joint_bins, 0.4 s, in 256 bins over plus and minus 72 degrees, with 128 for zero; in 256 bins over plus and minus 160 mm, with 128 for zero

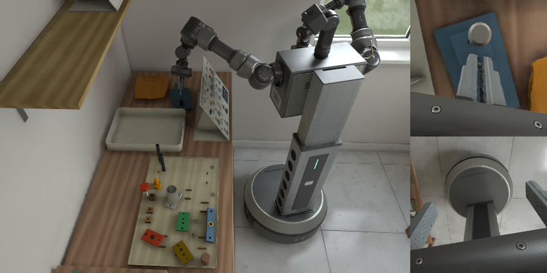R joints 123 11 -110 130 -59 17 -153, 377 -86 994, 0 0 -100, 0 -100 0, 110. L joints -52 134 10 89 -63 26 83, 412 609 920, -31 19 -93, 55 83 -1, 6. Torso joints 698. Base. Camera -1050 735 2063, 67 -12 -73, -20 -98 -2

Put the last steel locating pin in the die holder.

128 128 128 128 128 128 128 255 125 127 128 127 130 127 129 11 128 128 128 128
